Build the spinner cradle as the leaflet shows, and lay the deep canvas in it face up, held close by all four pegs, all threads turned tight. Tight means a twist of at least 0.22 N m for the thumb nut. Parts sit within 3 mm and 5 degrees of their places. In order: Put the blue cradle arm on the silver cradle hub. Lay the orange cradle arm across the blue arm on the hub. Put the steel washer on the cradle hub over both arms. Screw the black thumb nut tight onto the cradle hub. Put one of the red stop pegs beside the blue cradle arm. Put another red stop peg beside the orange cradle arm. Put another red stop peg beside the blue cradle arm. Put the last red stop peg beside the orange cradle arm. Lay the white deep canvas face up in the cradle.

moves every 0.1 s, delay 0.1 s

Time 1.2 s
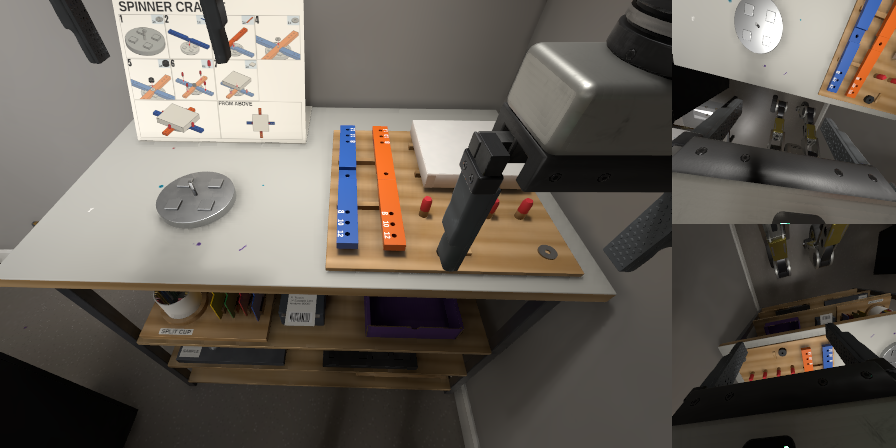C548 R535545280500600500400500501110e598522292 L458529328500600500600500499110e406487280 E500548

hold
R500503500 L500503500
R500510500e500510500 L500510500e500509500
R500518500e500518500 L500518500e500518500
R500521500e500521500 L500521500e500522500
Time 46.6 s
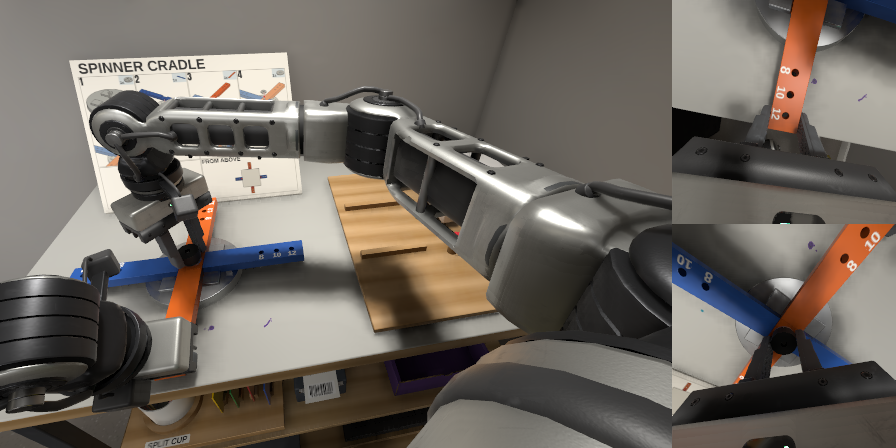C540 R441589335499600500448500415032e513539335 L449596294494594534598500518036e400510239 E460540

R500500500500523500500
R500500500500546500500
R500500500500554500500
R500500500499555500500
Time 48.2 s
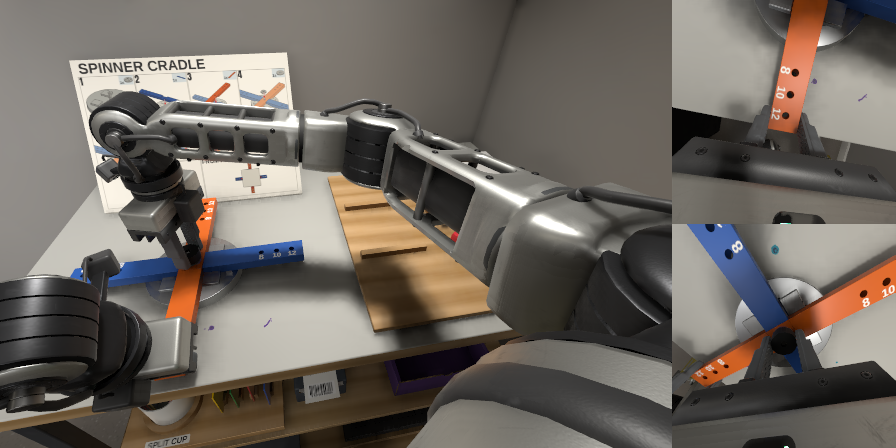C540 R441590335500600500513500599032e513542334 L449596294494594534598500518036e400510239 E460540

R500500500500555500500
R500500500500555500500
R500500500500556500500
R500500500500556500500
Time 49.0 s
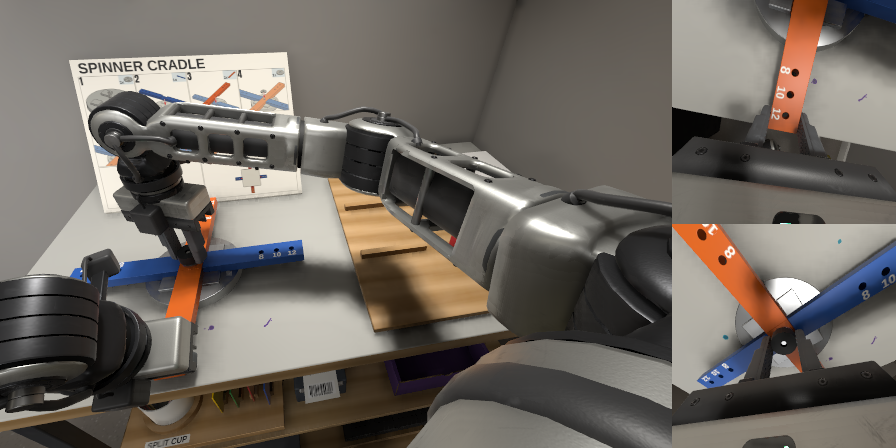C540 R441590334500600500595500469032e513545334 L449596294494594534598500518036e400510239 E460540

R500501500500555500500
R500501500500551500500
R500500500500533500500
hold
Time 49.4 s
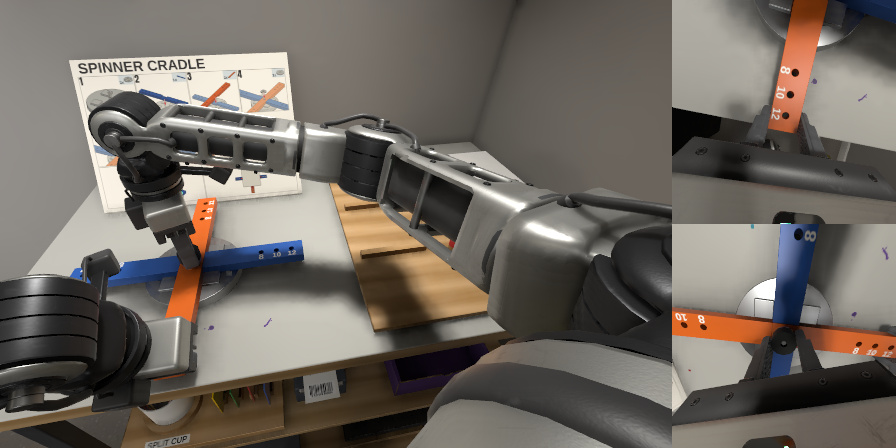C540 R441590334500600500543500410032e512547333 L449596294494594534598500518036e400510239 E460540

hold
R500500500500500500500
R500501500500500500511
hold
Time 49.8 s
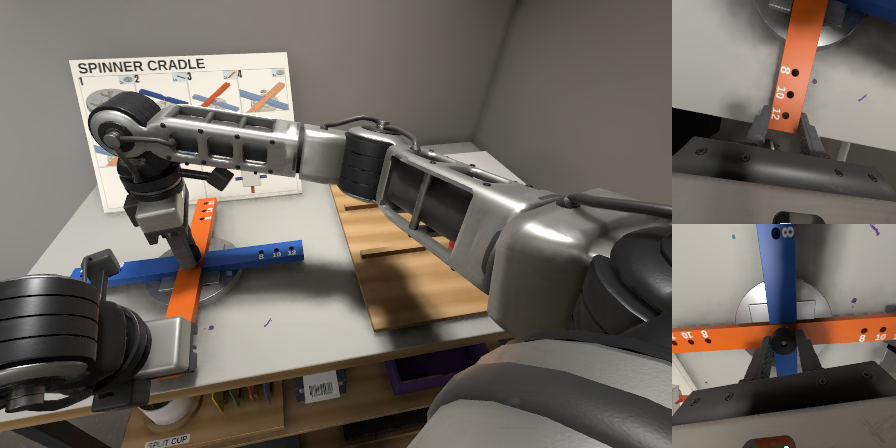C540 R441590334500600500533500406032e512547333 L449596294494594534598500518036e400510239 E460540

hold
hold
R500499500500496500500
R501499501500476500500
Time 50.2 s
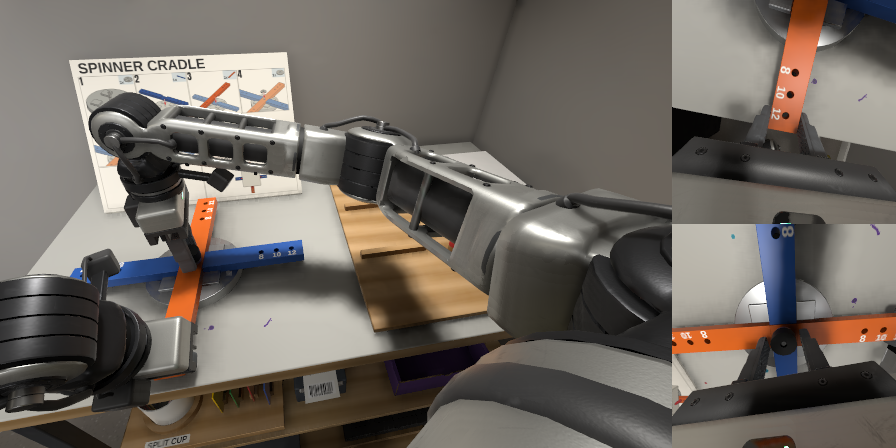C540 R441590334500600500533500406043e512547333 L449596294494594534598500518036e400510239 E460540

R501500501500454500500
R500500500500443500500
R500500500500441500500
R500500500500441500500
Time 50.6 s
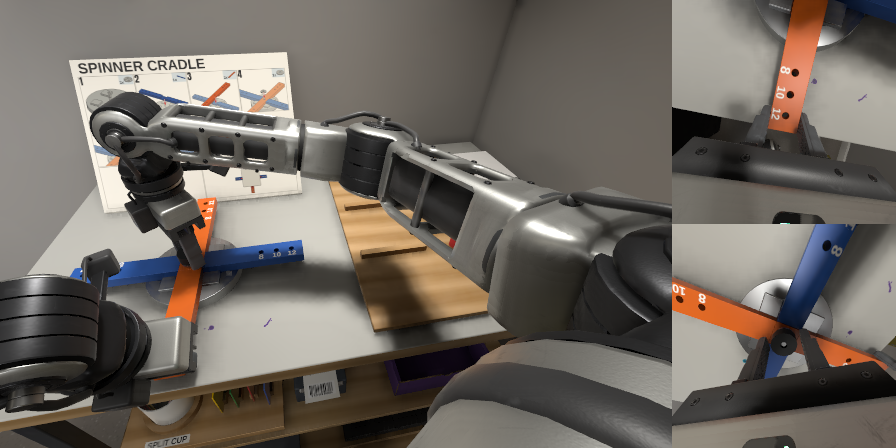C540 R441590335500600500579500439043e513545334 L449596294494594534598500518036e400510239 E460540

R500500500500441500500
R500500500500441500500
R500500500500441500500
R500500500500441501500
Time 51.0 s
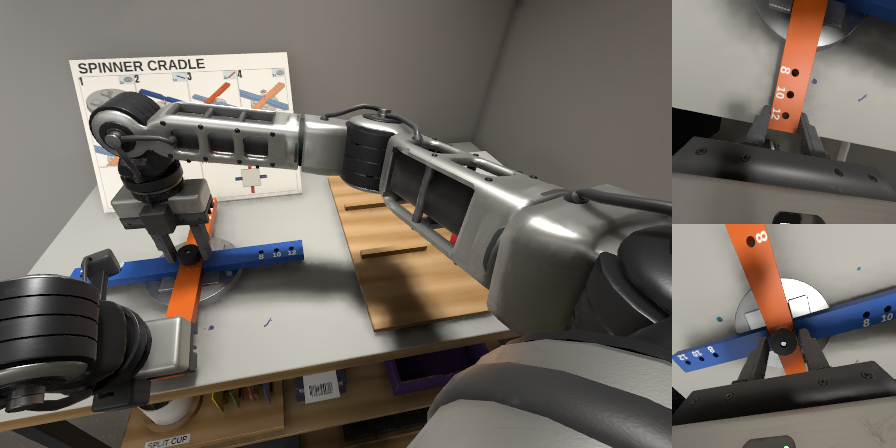C540 R441590335500600500598500522043e513543334 L449596294494594534598500518036e400510239 E460540

R500499500500441501500
R500500500500441500500
R499500500500440500500
R499500500500440500500
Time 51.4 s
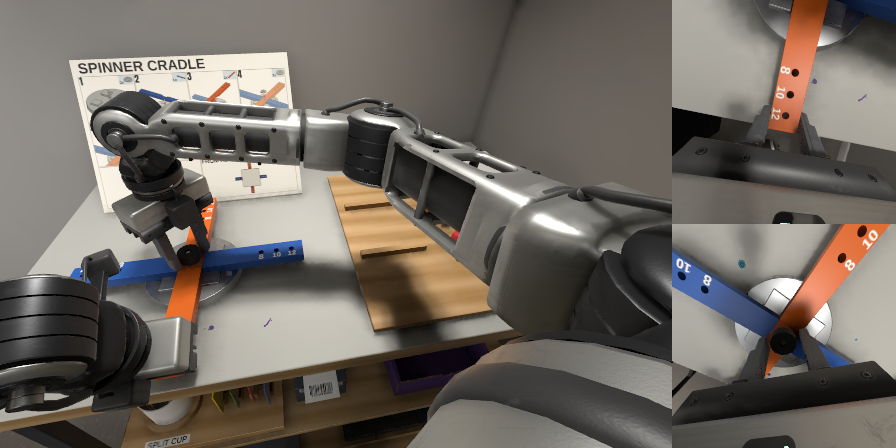C540 R441590335499600500554500584043e513542334 L449596294494594534598500518036e400510239 E460540

R500500500500441500500
R500500500500441500500
R500499500500441500500
R500500500500441500500
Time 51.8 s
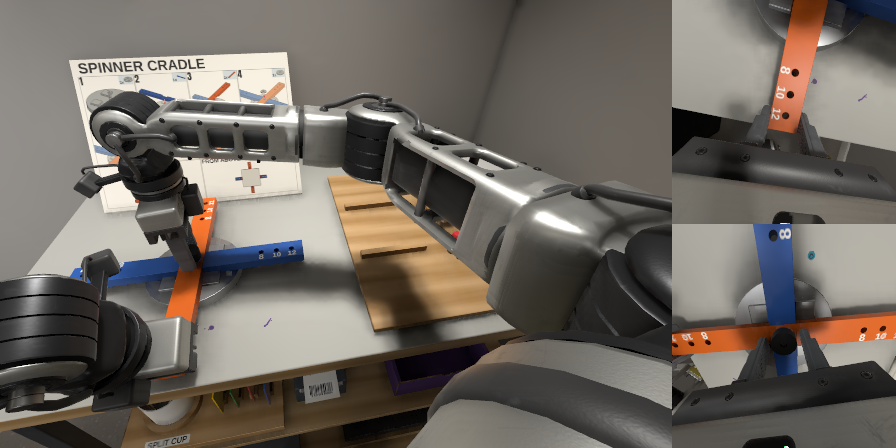C540 R441590335500600500469500595043e513540335 L449596294494594534598500518036e400510239 E460540

R500500500500441500500
R500500500500441500500
R500499500500441501500
R500500500500441501500
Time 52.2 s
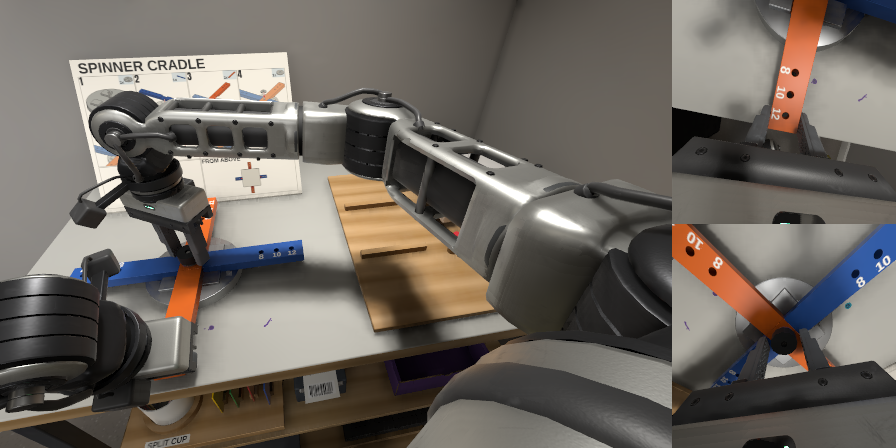C540 R441590335500600500407500536043e513539335 L449596294494594534598500518036e400510239 E460540

R501500500500441500500
R501500500500441499500
R500500500500441500500
R499500500500441500500
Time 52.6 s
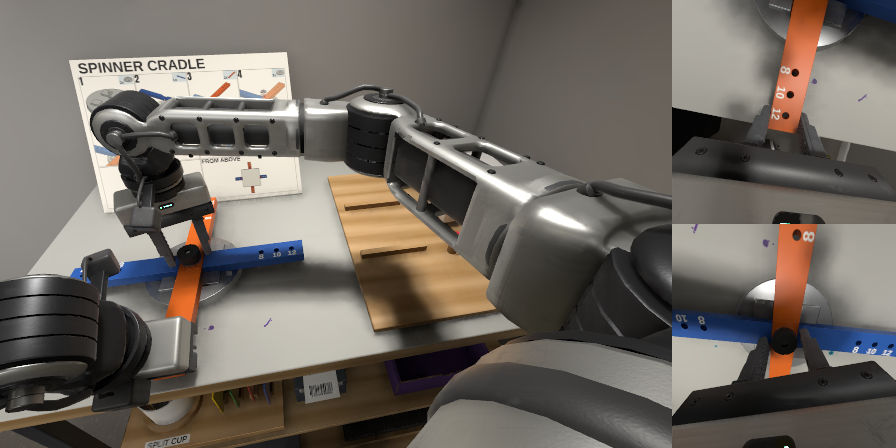C540 R441589335500600500413499450043e513538335 L449596294494594534598500518036e400510239 E460540

R500500500500445500500
R500500500500466500500
R500500500500488500500
hold
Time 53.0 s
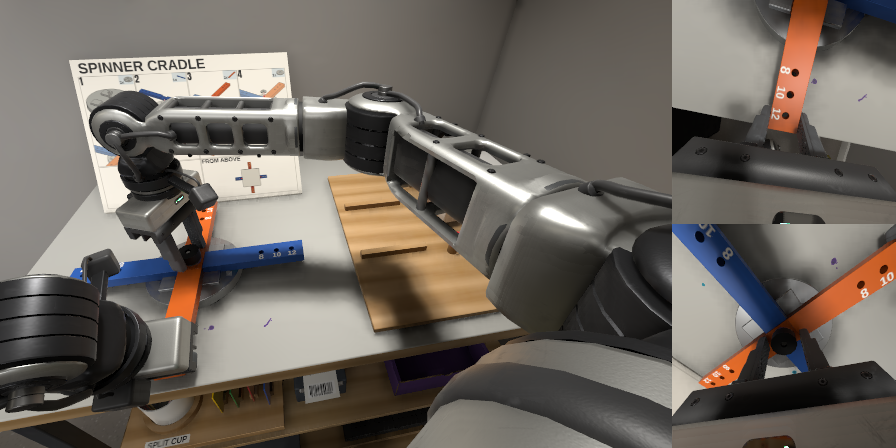C540 R441589334500600499479499402043e513537335 L449596294494594534598500518036e400510239 E460540

hold
R500500500500500500481
hold
hold
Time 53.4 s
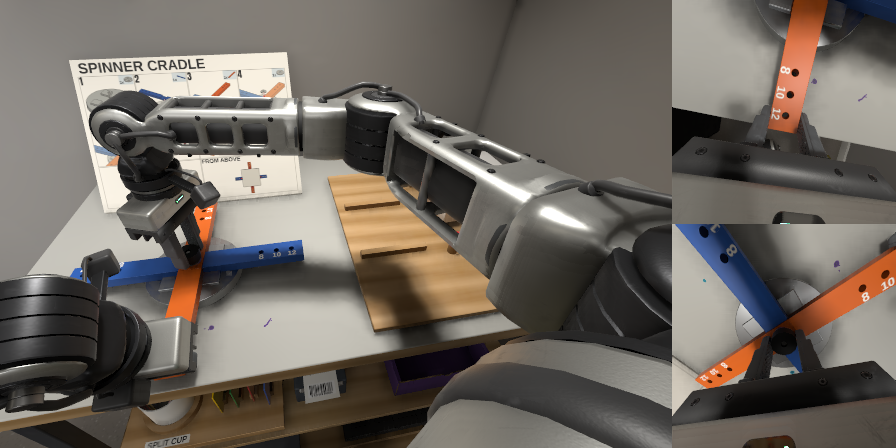C540 R441589334500600499481499402033e513537335 L449596294494594534598500518036e400510239 E460540

hold
R500500500500504500500
R500500500500524500500
R500500500500547500500
R500500500500557500500
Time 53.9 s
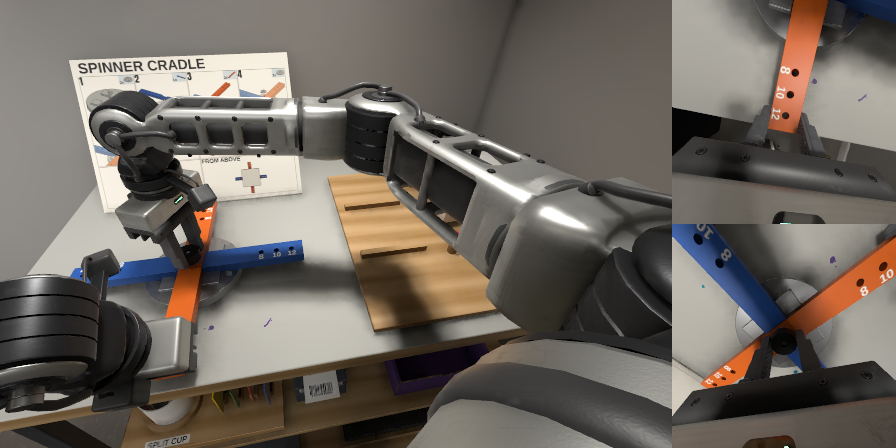C540 R441589334500600499467499406032e513538335 L449596294494594534598500518036e400510239 E460540

R500500500500559500500
R500500500500559500500
R500500500500559500500
R500500500500559500500
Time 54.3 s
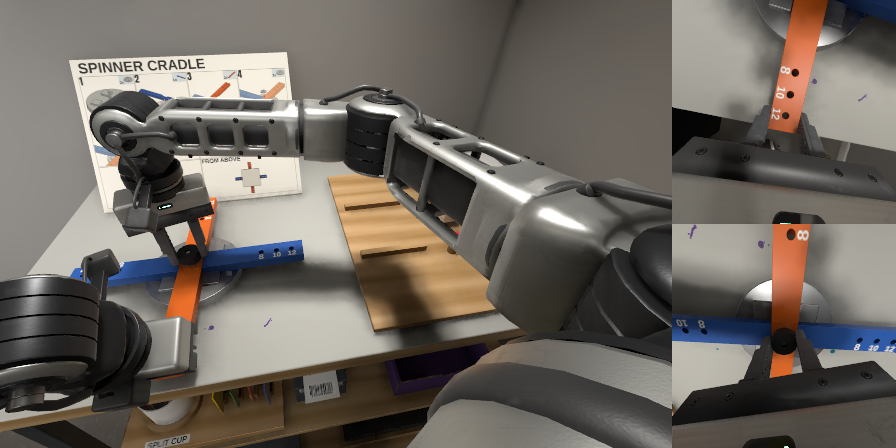C540 R441590334500600500406499465032e513538335 L449596294494594534598500518036e400510239 E460540

R500500500500559500500
R500500500500560500500
R500500500500560500500
R500500500500559500500
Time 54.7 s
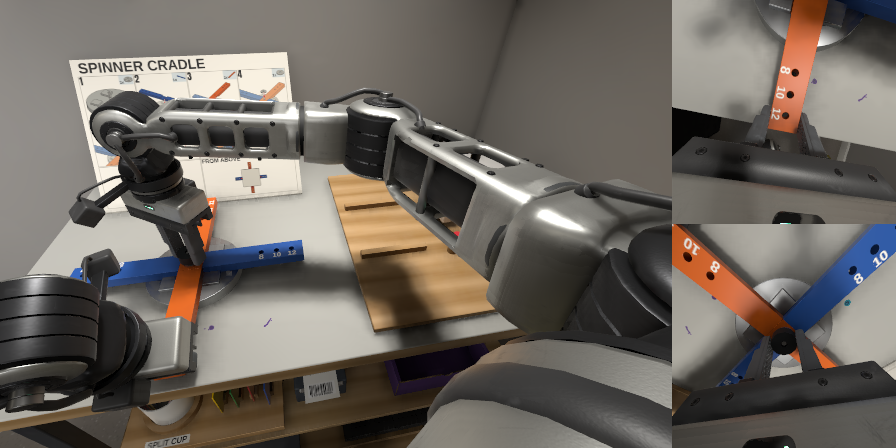C540 R441590334499600500414500550032e513539335 L449596294494594534598500518036e400510239 E460540

R500500500499559500500
R501500500499559500500
R501500500499559500500
R501500500499559500500
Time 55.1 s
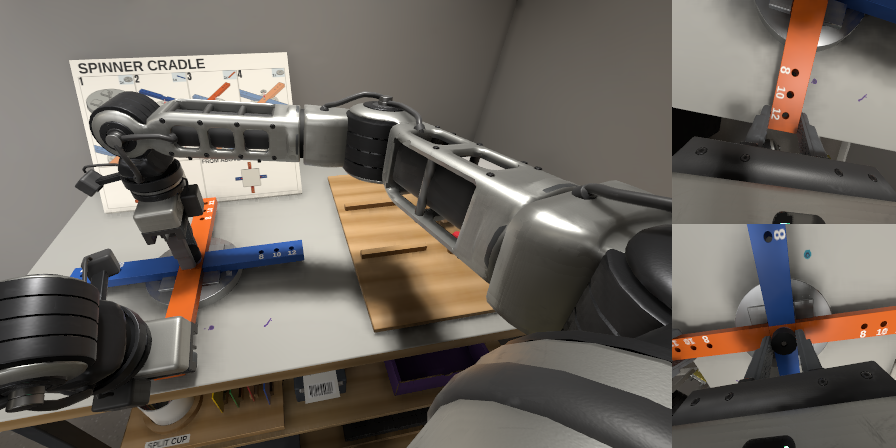C540 R441590335499600500484500599032e513540335 L449596294494594534598500518036e400510239 E460540

R500500500499560500500
R500500500499560500500
R500500500499559500500
R500500500499559500500
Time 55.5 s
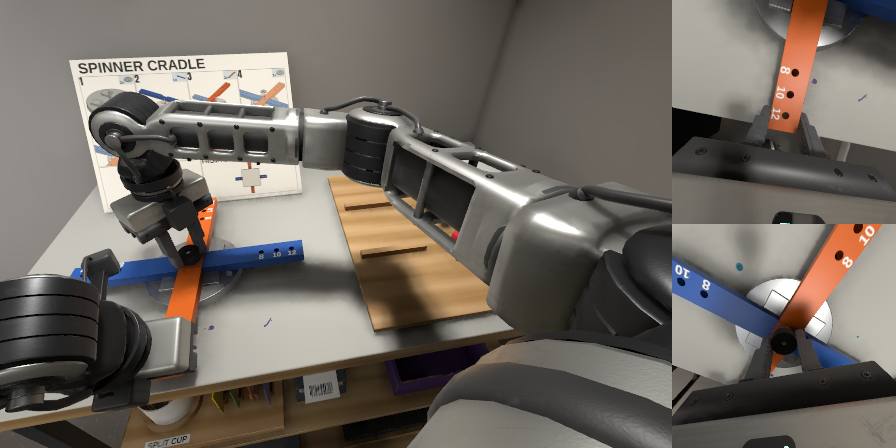C540 R441590335500600500567500575032e513542334 L449596294494594534598500518036e400510239 E460540

R500500500499559500500
R500500500499559501500
R500500500500559501500
R500500500500559501500
